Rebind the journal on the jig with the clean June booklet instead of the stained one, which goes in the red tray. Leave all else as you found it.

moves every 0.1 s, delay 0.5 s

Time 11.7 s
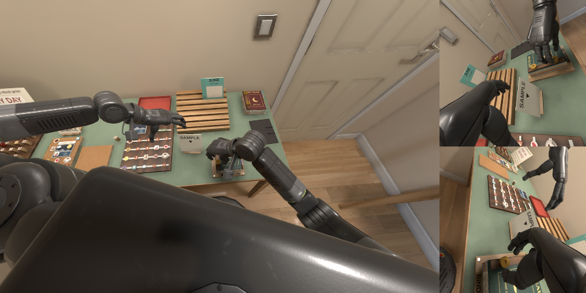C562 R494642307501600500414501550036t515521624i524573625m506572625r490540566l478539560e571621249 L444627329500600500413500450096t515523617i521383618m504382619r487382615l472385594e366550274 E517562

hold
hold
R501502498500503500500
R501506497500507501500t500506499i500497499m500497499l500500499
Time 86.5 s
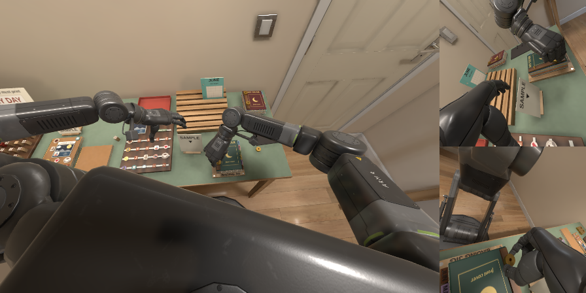C562 R494648306500600500441500419009t516530624i515563626m507545563r490542556l478541551e570586288 L444626329500600500413500450096t515523617i521383618m504382619r487382615l472385594e366550274 E517562

R499498499501556501500t500494500i500508499m500500505r500499504l501498502e537514473
R499498499501552501500i500507499m500500506l500498505e525525468
R500499499500550501500i500503500m499500506r500499503l500499503
R500499499500550501500i500499500m499500505r500500502l500500502e506530469
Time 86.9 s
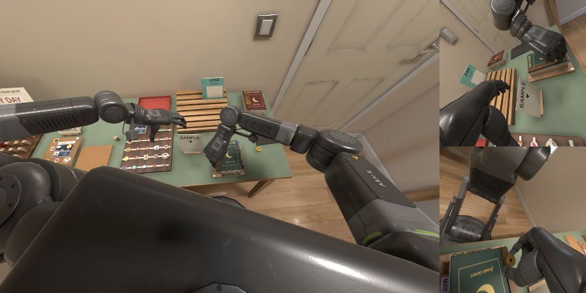C562 R495648306501600500433500426012t516528624i515565626m507544564r490542557l478541551e573587287 L445626329500600500413500450096t515523617i521383618m504382619r487382615l472385594e366550274 E517562

R500499500500551501500m500500504r500500502l500500502
R500500500501554500500m500500502
R501500500501557500500m500500502r500500502
R501499500501559500500r500500502l501500502
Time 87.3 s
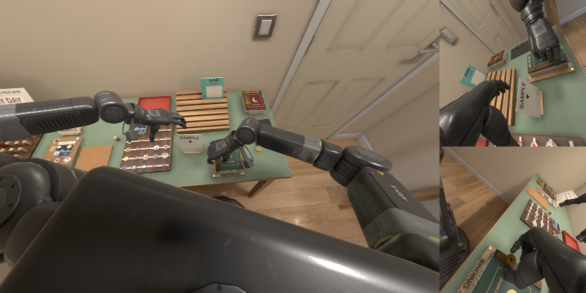C562 R494648306501600500400501496020t515523624i515573625m507543568r490541560l479539554e587593276 L444626329500600500413500450096t515523617i521383618m504382619r487382615l472385594e365550274 E517562

R501499500500554500500t500503500i500498500r500500503l501500502
R500500499500534499500t500504500i500493500
Ri500491500l500500501
R502501500t499504500i499496500
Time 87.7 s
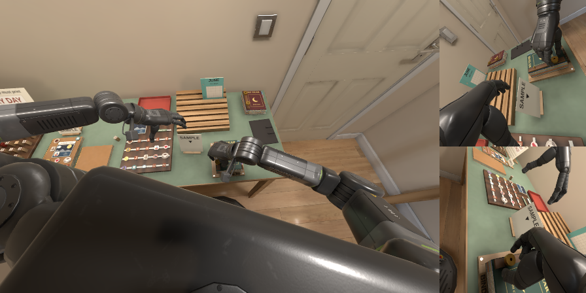C562 R494648306500600499417500556021t515522624i515572625m506543573r490541562l478539557e586606263 L444626329500600500413500450096t515523617i521383618m504382619r487382615l472385594e365550274 E517562

Ri499501500
Rt500503500
R501500500500500500500t500504500i500501500
Rt501502499i501496499m500500499r500500499
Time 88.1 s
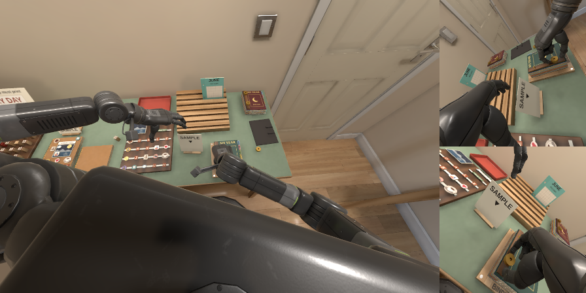C562 R494648306499600500482500598018t516524624i516570625m506543574r491541566l479539559e571619254 L444626329500600500413500450096t515523617i521383618m504382619r487382615l472385594e366550275 E517562

Rt500506498i501491498m500500497r500500497l500500498
Rt500501500i500499500m500501500r500499500l501500500
Rt500503500i500499500
Rt501507499i501495499m500500499r499500499l500500499
